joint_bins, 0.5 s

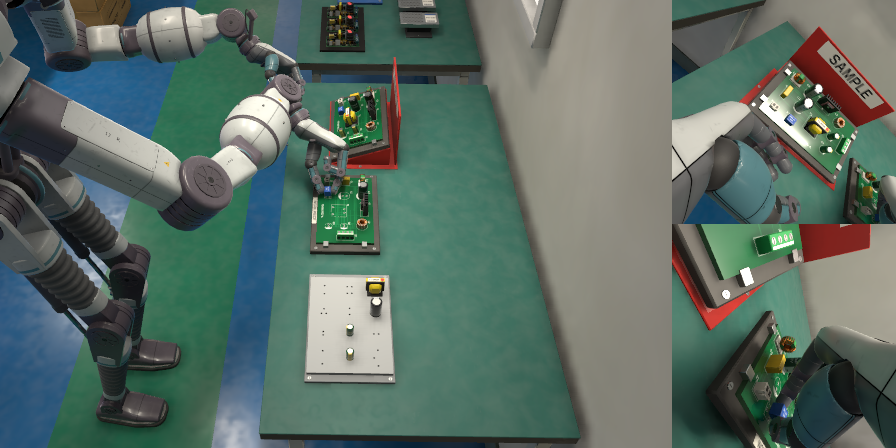R joints 59 -2 -86 75 -5 -109 54, 619 127 46, 6 -71 -70, 100 4 4, 5, tips 21 37 153, 24 69 155, 9 56 79. L joints -10 30 24 106 76 -58 43, 492 427 101, 27 -87 -41, -78 -45 44, 30, tips 22 -33 153, 30 -83 154, 6 -83 154. Torso joints 546. Base. Camera 669 -1013 1122, -2 69 -73, 100 4 1

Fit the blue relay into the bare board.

127 128 128 126 127 129 129 0 128 128 128 128 128 128 128 128 128 128 128 128 128 128 128 128 65 128 128 128 128 128 128 128 128 128 128 128 128 128
